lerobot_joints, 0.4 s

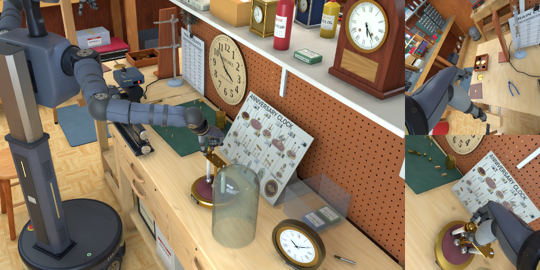R joints 95 135 -97 72 119 -63 -58, 85 -764 178, 0 0 -100, 98 -22 0, 15, tips 15 26 124, 15 68 125, 6 43 73, -10 39 65, -22 39 59. L joints 108 43 -71 102 78 -99 56, 540 175 457, 0 0 -100, -100 0 0, 96, tips 15 12 123, 21 -106 124, 4 -106 125, -13 -107 122, -28 -104 102. Torso joints 720. Base. Camera -1114 -1381 1111, 74 40 -54, 48 -88 0
{"right_j1.pos": 94.9, "right_j2.pos": 134.8, "right_j3.pos": -97.3, "right_j4.pos": 72.4, "right_j5.pos": 118.8, "right_j6.pos": -62.8, "right_j7.pos": -58.2, "right_grip.pos": 16, "right_thumb_x.pos": 15.0, "right_thumb_y.pos": 25.6, "right_thumb_z.pos": 124.0, "right_index_x.pos": 15.3, "right_index_y.pos": 68.2, "right_index_z.pos": 125.2, "right_middle_x.pos": 6.3, "right_middle_y.pos": 42.9, "right_middle_z.pos": 72.7, "right_ring_x.pos": -9.7, "right_ring_y.pos": 39.5, "right_ring_z.pos": 64.7, "right_little_x.pos": -21.8, "right_little_y.pos": 39.4, "right_little_z.pos": 59.1, "left_j1.pos": 108.0, "left_j2.pos": 42.6, "left_j3.pos": -70.9, "left_j4.pos": 101.9, "left_j5.pos": 77.6, "left_j6.pos": -98.5, "left_j7.pos": 56.1, "left_grip.pos": 100, "left_thumb_x.pos": 15.1, "left_thumb_y.pos": 12.0, "left_thumb_z.pos": 123.1, "left_index_x.pos": 21.1, "left_index_y.pos": -105.7, "left_index_z.pos": 124.2, "left_middle_x.pos": 4.0, "left_middle_y.pos": -106.2, "left_middle_z.pos": 125.3, "left_ring_x.pos": -12.5, "left_ring_y.pos": -106.9, "left_ring_z.pos": 121.5, "left_little_x.pos": -28.1, "left_little_y.pos": -104.4, "left_little_z.pos": 102.2, "t1.pos": 719.6, "forward.pos": 0.0, "left.pos": 0.0, "turn_left.pos": 0.0}

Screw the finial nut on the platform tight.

{"right_j1.pos": 100.3, "right_j2.pos": 118.4, "right_j3.pos": -98.8, "right_j4.pos": 44.4, "right_j5.pos": 122.3, "right_j6.pos": -94.7, "right_j7.pos": -101.5, "right_grip.pos": 15, "right_thumb_x.pos": 14.4, "right_thumb_y.pos": 25.8, "right_thumb_z.pos": 124.0, "right_index_x.pos": 15.3, "right_index_y.pos": 67.4, "right_index_z.pos": 125.2, "right_middle_x.pos": 6.3, "right_middle_y.pos": 43.7, "right_middle_z.pos": 74.4, "right_ring_x.pos": -9.9, "right_ring_y.pos": 40.4, "right_ring_z.pos": 66.2, "right_little_x.pos": -21.6, "right_little_y.pos": 39.5, "right_little_z.pos": 59.5, "left_j1.pos": 108.0, "left_j2.pos": 42.6, "left_j3.pos": -70.9, "left_j4.pos": 101.9, "left_j5.pos": 77.5, "left_j6.pos": -98.5, "left_j7.pos": 56.0, "left_grip.pos": 100, "left_thumb_x.pos": 15.1, "left_thumb_y.pos": 12.0, "left_thumb_z.pos": 123.1, "left_index_x.pos": 21.1, "left_index_y.pos": -105.6, "left_index_z.pos": 124.2, "left_middle_x.pos": 4.0, "left_middle_y.pos": -106.2, "left_middle_z.pos": 125.3, "left_ring_x.pos": -12.5, "left_ring_y.pos": -106.9, "left_ring_z.pos": 121.5, "left_little_x.pos": -28.1, "left_little_y.pos": -104.4, "left_little_z.pos": 102.2, "t1.pos": 719.6, "forward.pos": 0.0, "left.pos": 0.0, "turn_left.pos": 0.0}
